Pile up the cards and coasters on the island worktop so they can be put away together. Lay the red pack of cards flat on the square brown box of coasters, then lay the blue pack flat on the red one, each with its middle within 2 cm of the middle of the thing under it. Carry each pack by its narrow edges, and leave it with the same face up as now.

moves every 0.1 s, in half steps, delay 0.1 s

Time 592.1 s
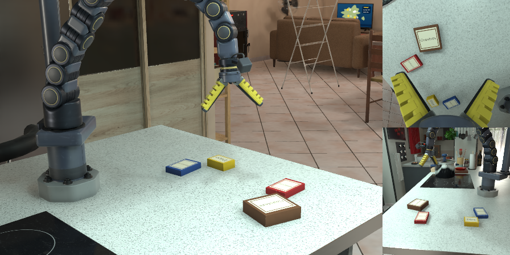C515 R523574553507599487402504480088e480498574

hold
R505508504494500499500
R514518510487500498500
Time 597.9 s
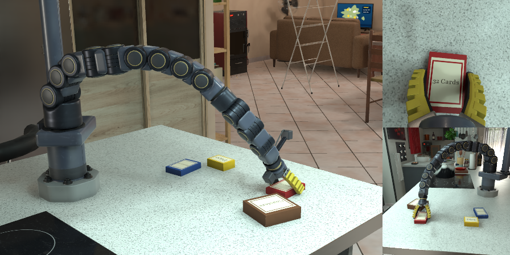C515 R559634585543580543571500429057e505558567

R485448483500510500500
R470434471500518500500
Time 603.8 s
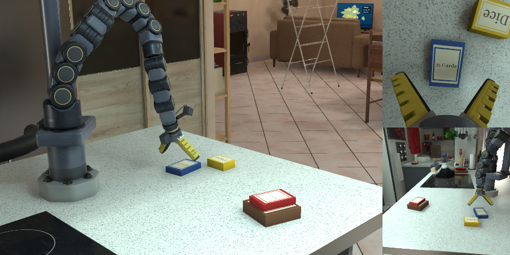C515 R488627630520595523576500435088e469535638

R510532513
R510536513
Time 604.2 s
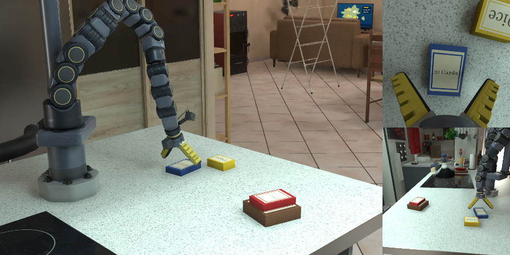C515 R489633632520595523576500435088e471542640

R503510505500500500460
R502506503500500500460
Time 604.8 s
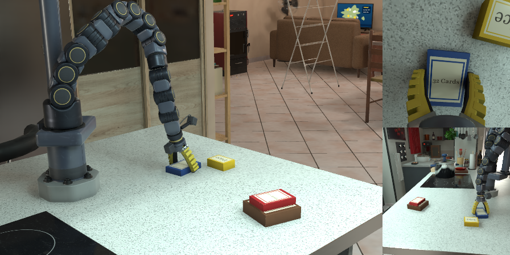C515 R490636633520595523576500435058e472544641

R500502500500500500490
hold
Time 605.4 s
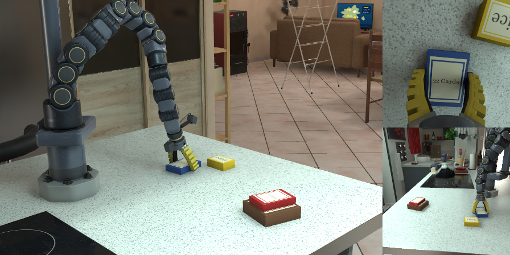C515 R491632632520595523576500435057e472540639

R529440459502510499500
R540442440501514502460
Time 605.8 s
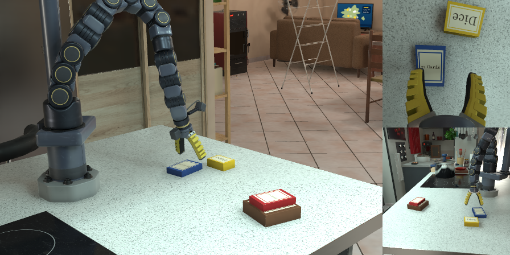C515 R500620620522595522569501428053e479525621

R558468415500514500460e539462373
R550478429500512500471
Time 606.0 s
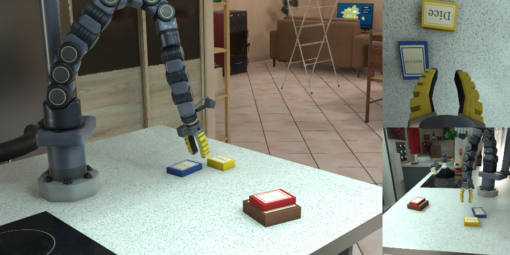C515 R506616610523595521565501424016e483521607

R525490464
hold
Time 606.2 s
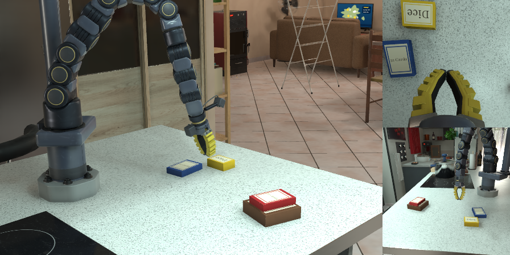C515 R509615605524595520563501422000e485520601

hold
R483504515500496500540
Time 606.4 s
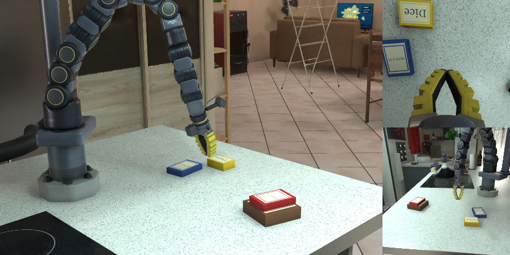C515 R509615605524595520563500422000e485520601

R463510532500492500540
R444518551500490500540
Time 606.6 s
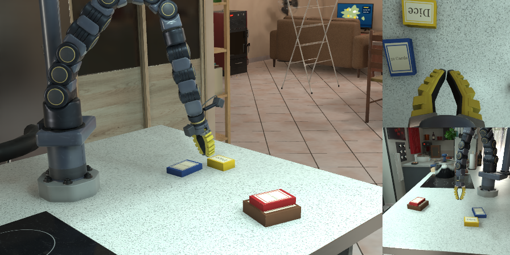C515 R505616609523595521565501424023e483521605

R434524560498488501540
R437528565500486500540
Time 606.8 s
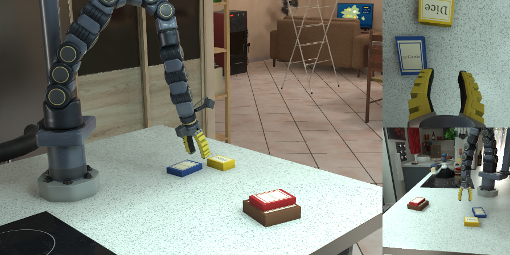C515 R498619616522595521569500427057e479524617

R441534565500486500530e457546597
R461536550499488498500e470544573
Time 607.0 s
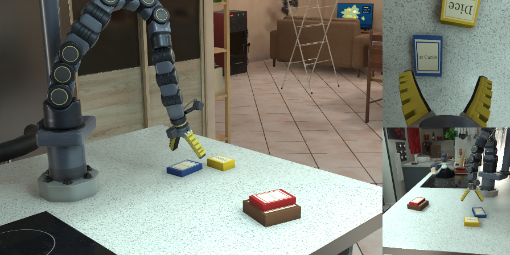C515 R492622623521595522573500431087e474529628

R478532533500492500500e485540547
R492520517e495524522
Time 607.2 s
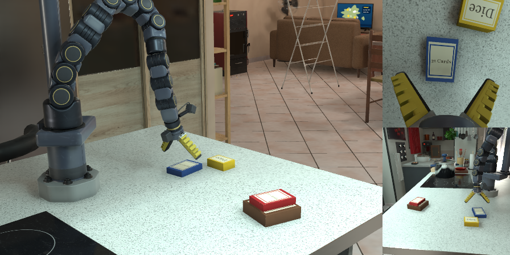C515 R489626627520595523575500434088e472533633

Re499508506
R500500500
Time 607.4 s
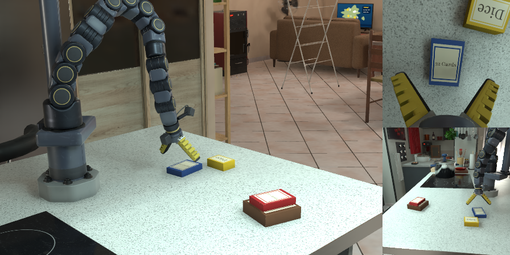C515 R489627627520595523575500434088e472534634

hold
R501504502
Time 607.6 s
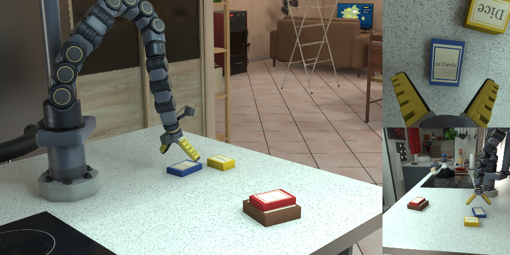C515 R489627627520595523575500434088e472534634

R504518507
R510532513
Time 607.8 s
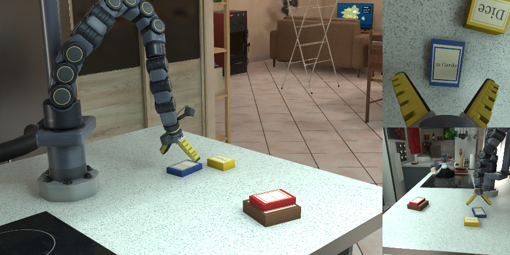C515 R489629628520595523575500434088e472536635

R510534513e514532508
R509530511e513526506
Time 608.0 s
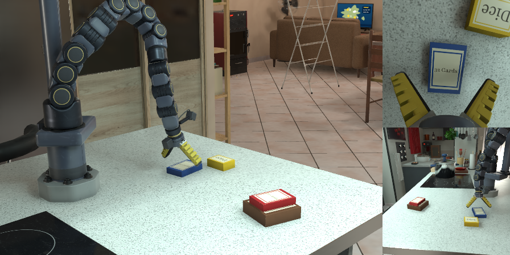C515 R490633629520595523575500434088e474540636

R508518509e506518506
R505510504500500500460e502510503
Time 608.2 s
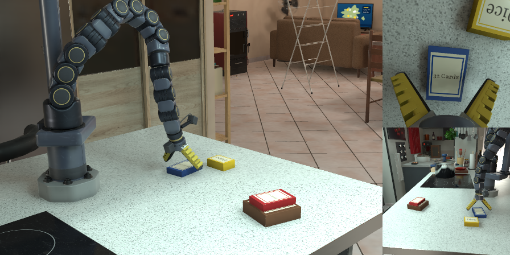C515 R491635630520595523575500434088e475542637

R501506502500500500460e501506502
R501506502500500500460e501506502
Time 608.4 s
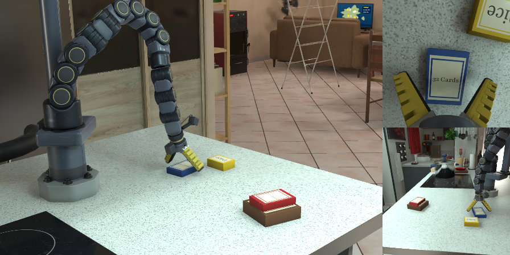C515 R491635631520595523575500434068e475542637

R500504500500500500460e501502502
R500502500500500500490e502502499
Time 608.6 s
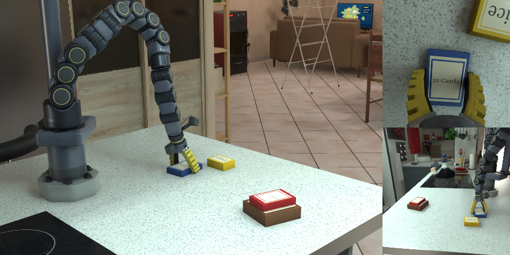C515 R491636631520595523575500434058e475543637

R500502500500500500490
R500500500500500500490
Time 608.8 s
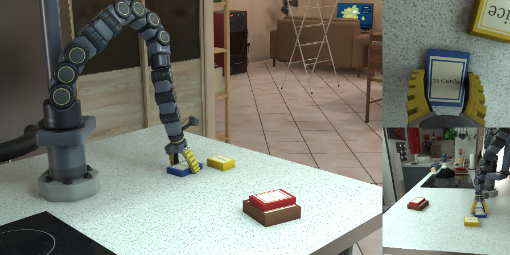C515 R491636631520595523575500434057e475543637

hold
hold
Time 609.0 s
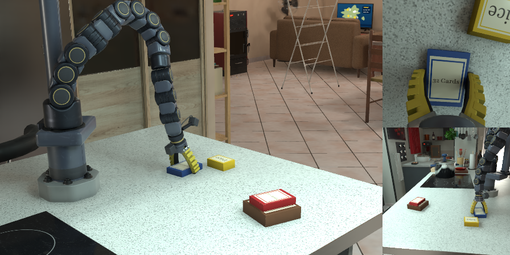C515 R491636631520595523575500434057e475543637

R501486497
R505468492500502500500
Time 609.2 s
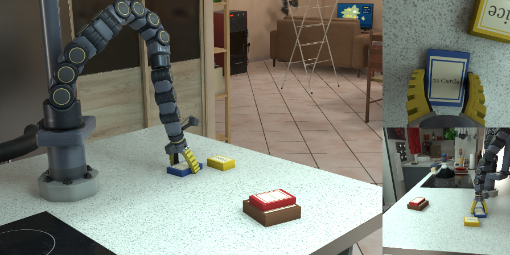C515 R491635631520595523575500434057e475541637

R514450477500506500500
R527438460500510500500e522430432
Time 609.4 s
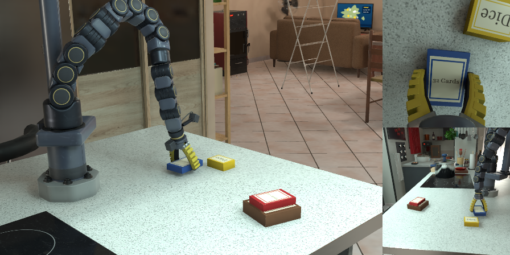C515 R492631629520595523574500433057e475539636

R541442441500512500500e534430403
R550450429500514500500e538438382
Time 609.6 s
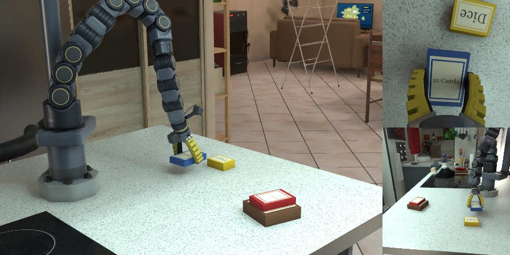C515 R497623622522595522570500429058e479528623

R554460420500514500500e537452369
R557466418500514500500e528466382
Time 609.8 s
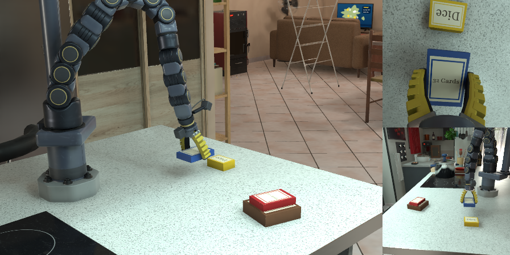C515 R503618613523595521566500425058e483522609

R564472413499514498500e520480410
R562478410499514498500
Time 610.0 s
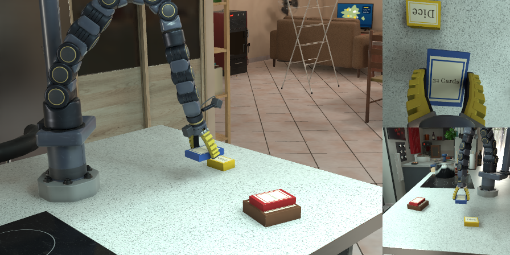C515 R508616606524595520563500422058e484521602

R561484408500514500500
R559490409500514500500
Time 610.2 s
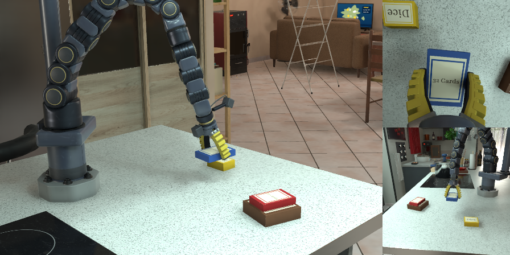C515 R517613594525595518558500418058e487520594

R560494411500514500500
R559498414500516500500
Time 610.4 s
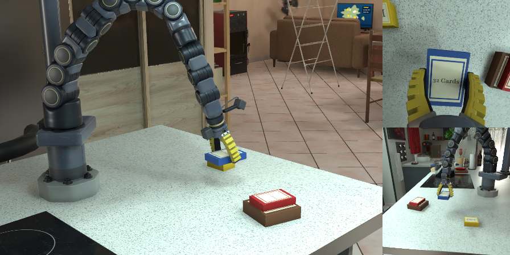C515 R523613584526595516554500416058e489522589

R558504415500516500500
R552510421500514500500
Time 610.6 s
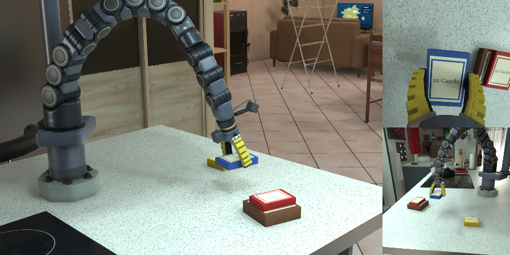C515 R528613577526595515550500413058e490524586

R539516438500510500500
R529514456499508498500
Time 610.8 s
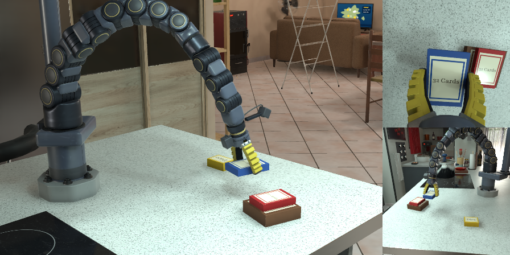C515 R534615567527595514545500411058e493529576

R516510476
hold
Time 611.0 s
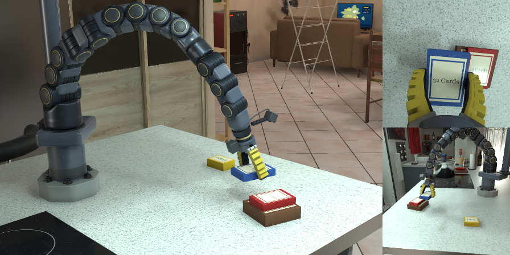C515 R536616564527595513543500410058e493531573

R502498499
hold
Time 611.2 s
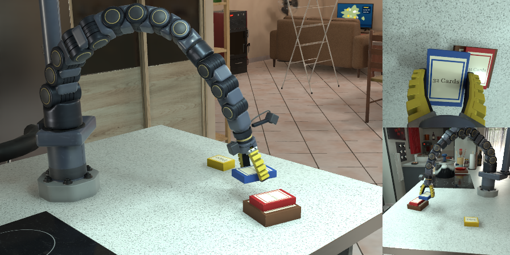C515 R536616564528595513543499410058e493531572

R503500498
R511502484
R522506467
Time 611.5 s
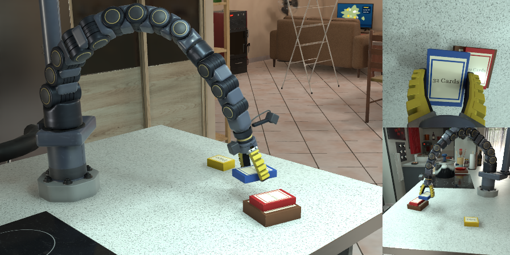C515 R537616564528595513543499410058e493531572

R535512450
R541520441
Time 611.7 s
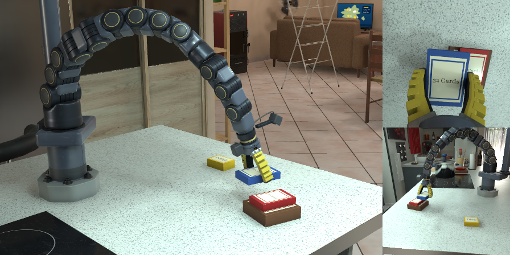C515 R540617559528595513543499410058e495535564

R532526449
R519528470
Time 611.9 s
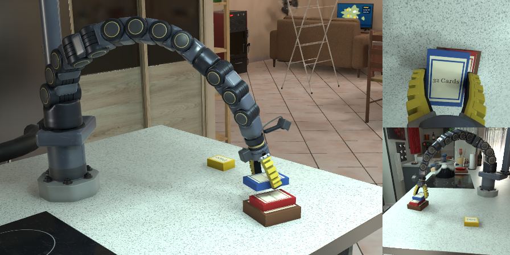C515 R544619552528595513543500410058e496540557

R509522488
R503512498
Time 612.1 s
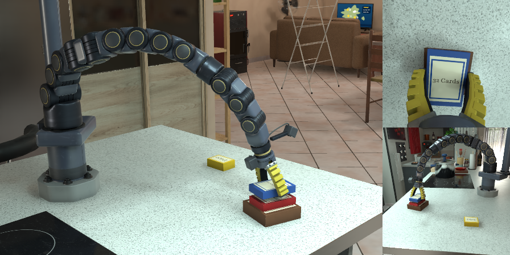C515 R546622550528595513543499410058e496542555

R502506499
hold
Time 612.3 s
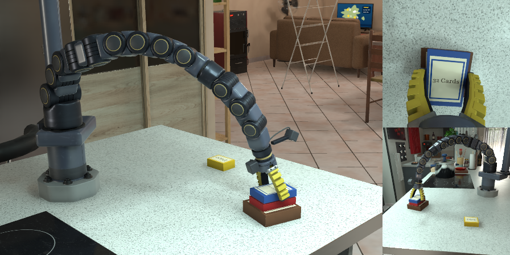C515 R546623549528595512543499410058e497544555

hold
R500500500500500500513
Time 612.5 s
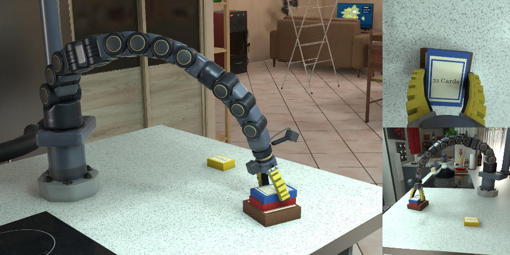C515 R546623549528595512543499410057e497544555

hold
hold
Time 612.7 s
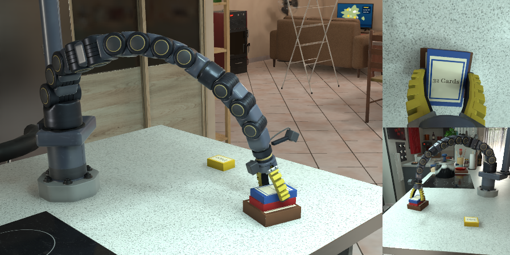C515 R546623549528595512543499410067e497544555

hold
R498498501500500500515
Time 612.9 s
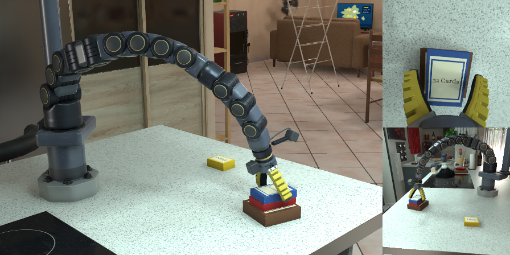C515 R546623549528595512543499410073e497544555

R494484499
R490468495
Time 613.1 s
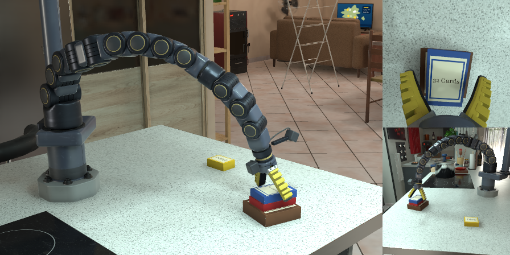C515 R546623550528595512543499410086e496544555

R482454490
R470446486
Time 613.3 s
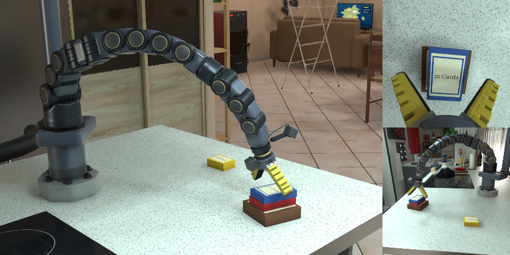C515 R545619549528595512543499410088e495538556

R461442482
R460438480
